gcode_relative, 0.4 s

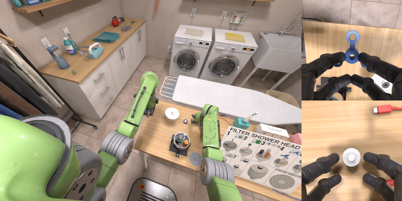R 631 -177 901, 32 -1 -95, -4 -100 0, 35, tips 18 -26 146, 18 25 147, -18 25 146, -18 -25 147. L 493 160 1070, 0 0 -100, 100 5 0, 17, tips 18 16 146, 18 -17 146, -18 -7 143, -18 6 143. Base. Camera 106 24 1680, 60 20 -77, 32 -95 0

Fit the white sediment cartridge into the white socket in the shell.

T1 G91 G1 X1.6 Y-0.3 Z5.5 A0.9 B14.9 C0.2 S35.3
T2 G91 G1 X0.3 Y0.0 Z-0.1 A0.0 B0.0 C0.0 S1.6
